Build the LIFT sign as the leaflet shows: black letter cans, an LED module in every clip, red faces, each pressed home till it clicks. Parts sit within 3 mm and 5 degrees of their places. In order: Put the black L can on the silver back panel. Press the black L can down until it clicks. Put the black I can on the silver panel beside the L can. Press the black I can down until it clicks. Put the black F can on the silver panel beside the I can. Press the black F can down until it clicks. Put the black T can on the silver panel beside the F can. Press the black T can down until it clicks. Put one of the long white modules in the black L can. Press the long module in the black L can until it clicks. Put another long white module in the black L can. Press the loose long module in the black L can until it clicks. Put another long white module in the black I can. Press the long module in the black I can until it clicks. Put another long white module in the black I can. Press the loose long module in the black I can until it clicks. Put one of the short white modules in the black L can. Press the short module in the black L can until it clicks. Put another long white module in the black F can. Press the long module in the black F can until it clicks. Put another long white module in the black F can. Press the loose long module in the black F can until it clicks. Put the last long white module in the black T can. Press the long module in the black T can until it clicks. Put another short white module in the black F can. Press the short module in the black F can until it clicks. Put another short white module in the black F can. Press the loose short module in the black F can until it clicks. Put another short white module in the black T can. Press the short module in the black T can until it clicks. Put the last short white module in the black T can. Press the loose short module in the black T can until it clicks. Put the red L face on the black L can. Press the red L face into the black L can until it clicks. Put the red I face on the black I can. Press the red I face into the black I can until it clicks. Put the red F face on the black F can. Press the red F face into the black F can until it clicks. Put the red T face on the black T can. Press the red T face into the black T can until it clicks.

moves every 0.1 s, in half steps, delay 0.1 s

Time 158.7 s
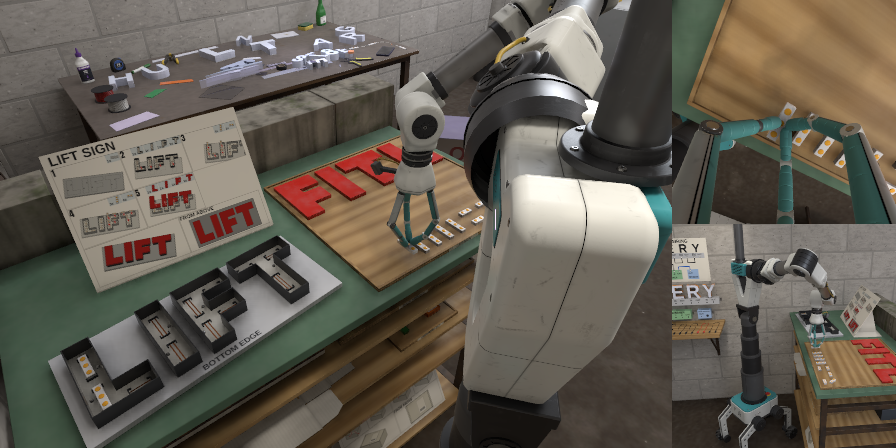C537 R533656444500600500581500558005t500489699i506506698m495506698e602527456

hold
R499494498
R499490498
R496480495
R490474494
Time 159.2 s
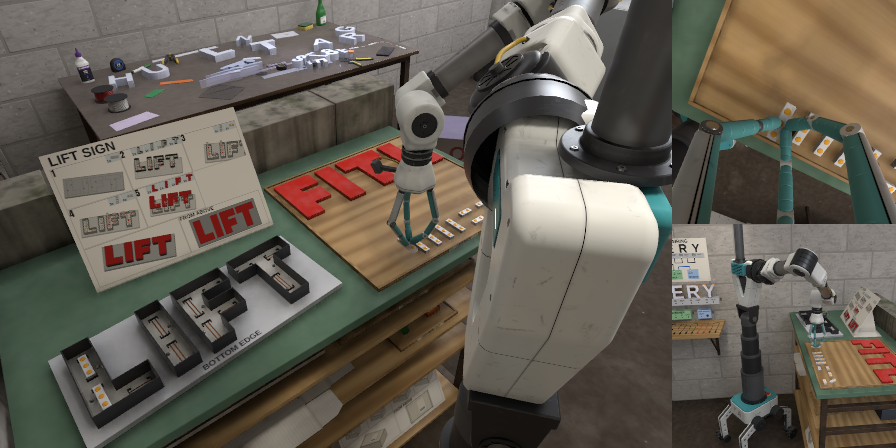C537 R533654444500600500581500558005t500489699i506506698m495506698e602526455

R479468488
R468466484
R451470477500498500500e480528519
R438474473e467544529
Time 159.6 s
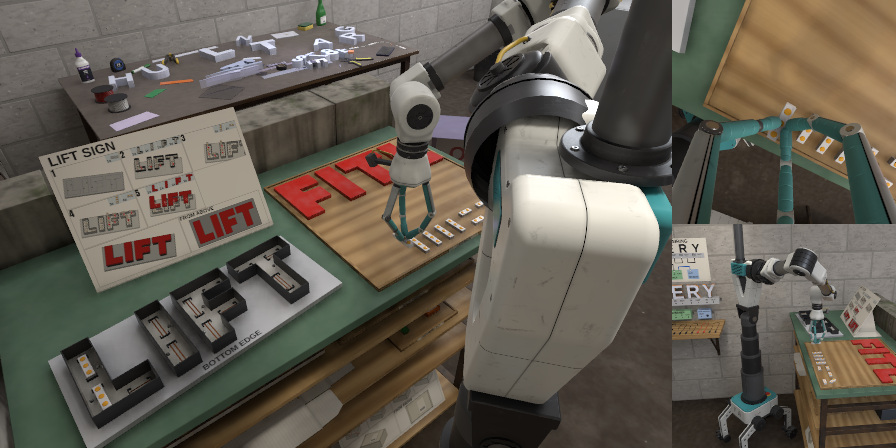C537 R528649442500600500581500558005t500489699i506506698m495506698e601527456

R423482466
R413488462502498499500
R401494457502496499500
R391496455
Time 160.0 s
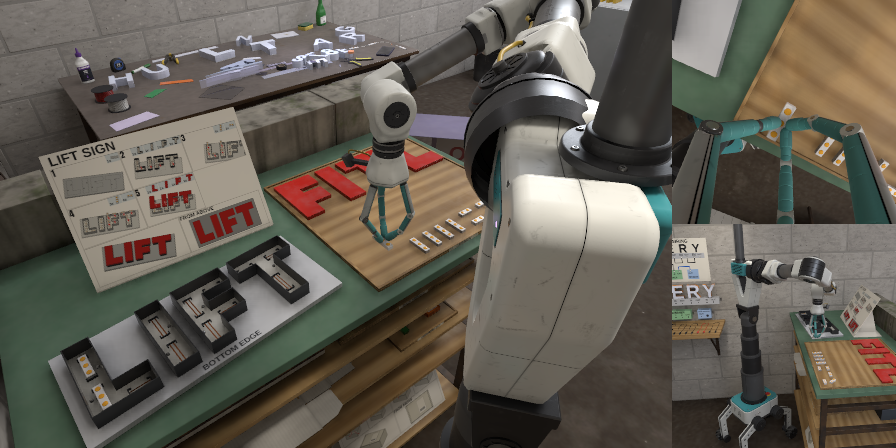C537 R514647436500600500580500559005t500489699i506506698m495506698e590539465

R382498450500496500500
R377498449
R374498446500496500500
R374498446
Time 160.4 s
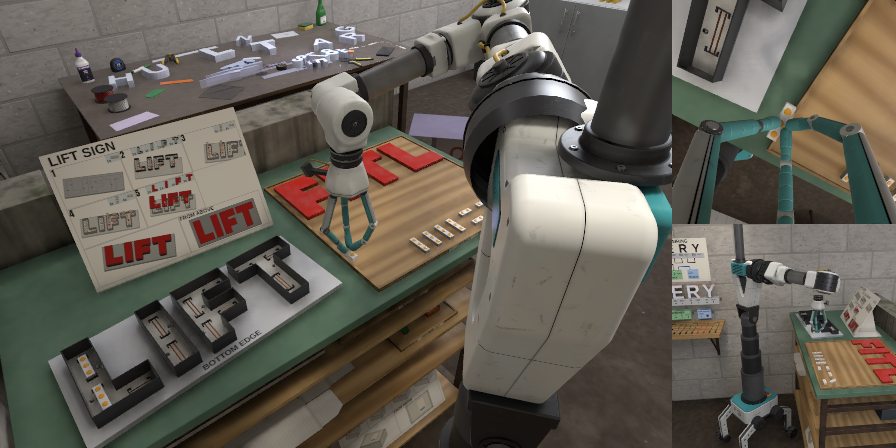C537 R493647428500600500579500561005t500489699i506506698m495506698e567556472

R374498446
R375498445501498502500e367568491
R375496445501496502500e367554482
R375496445
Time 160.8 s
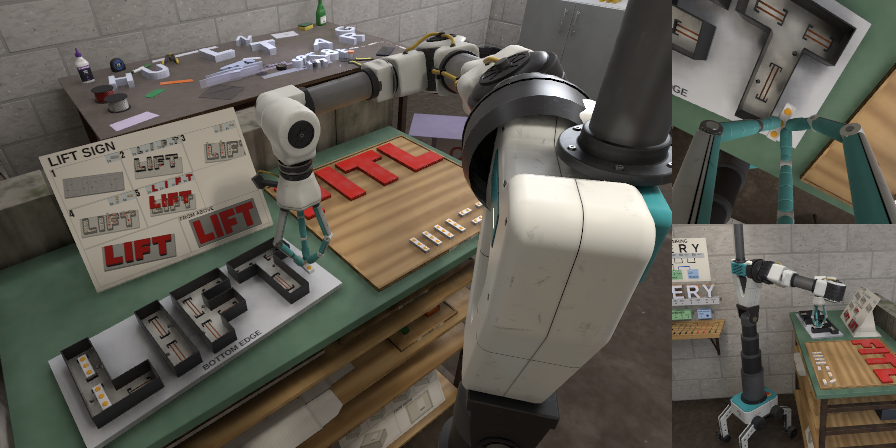C537 R471647419501600500578500562005t500489699i506506698m495506698e542569471

R375496445501496502500
R375498445501496502500
R375498445
R376498447501496502500
